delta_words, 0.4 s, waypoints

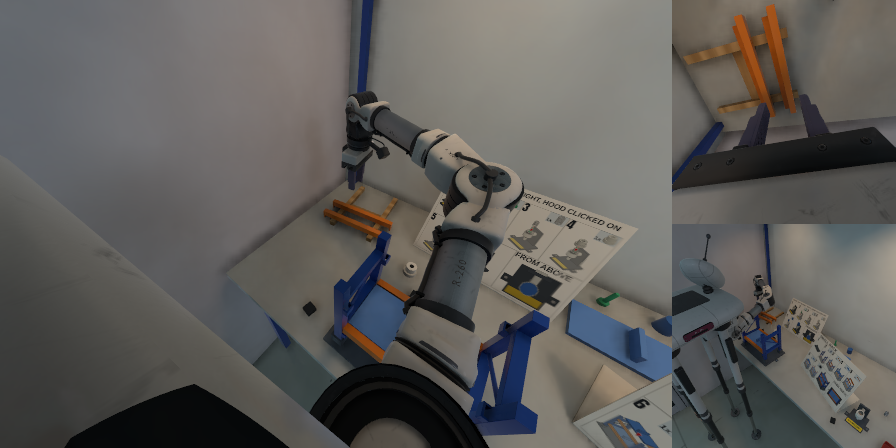R 63 422 598, -1 100 0, -53 0 -85, 42. Base. Head 32 46. Camera 641, 0 72 70, 100 0 0

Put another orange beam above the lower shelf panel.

R left 1 down 104 near 1 tipaway 0 B500500500
